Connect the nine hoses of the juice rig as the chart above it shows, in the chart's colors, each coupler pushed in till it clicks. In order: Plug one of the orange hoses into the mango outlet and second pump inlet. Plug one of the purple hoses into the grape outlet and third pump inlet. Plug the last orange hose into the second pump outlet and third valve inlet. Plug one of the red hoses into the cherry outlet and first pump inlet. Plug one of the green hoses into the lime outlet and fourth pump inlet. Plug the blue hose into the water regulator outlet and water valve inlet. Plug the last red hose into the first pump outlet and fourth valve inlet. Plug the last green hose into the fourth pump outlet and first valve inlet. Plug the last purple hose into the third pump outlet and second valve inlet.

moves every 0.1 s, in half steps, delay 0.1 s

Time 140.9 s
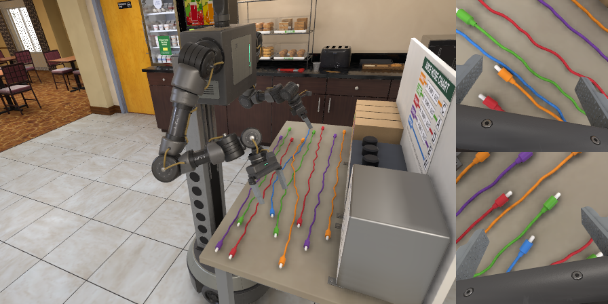C528 R531649439531587461422500437110e439624458 L602649593550587501503500400110e525624649

R550524479505530498478 L573524530496470502477
R557528476505534496500 L584528539496466500500
R557530476505534496490 L586528540494464501489
R554528478505534496500 L583526541493464499500
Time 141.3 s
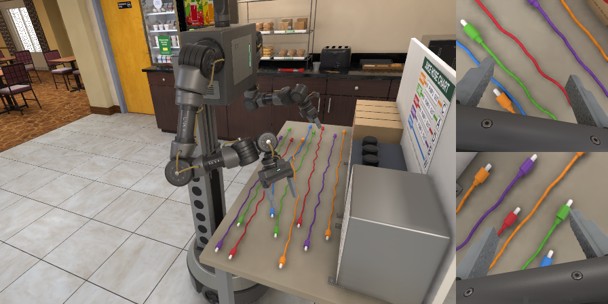C528 R541654435525587458411503454077e451626453 L616654599548587509523497403078e530627643

R550526479505536496489 L580524540495464498489
R546522481504536494500 L576522546495464498500
R544518482502536495489 L574518547496466500490
R543512483502534495500 L571514544495466498500
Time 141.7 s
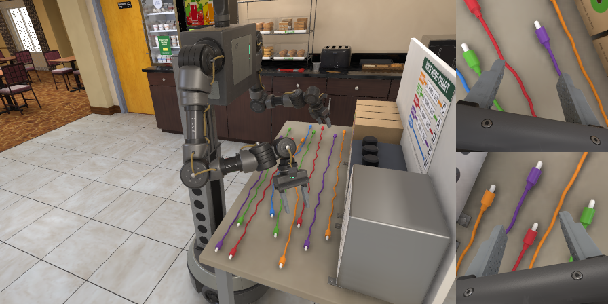C528 R551659430517588455403507478056e464626448 L632659608545588516546493412056e540628637

R544512482504534494490 L573510544495464498489
R550518479504534494500 L578516541495464498500
R556524479502534495491 L583522537495466498492
R563532474502532495500 L587532531497468497500
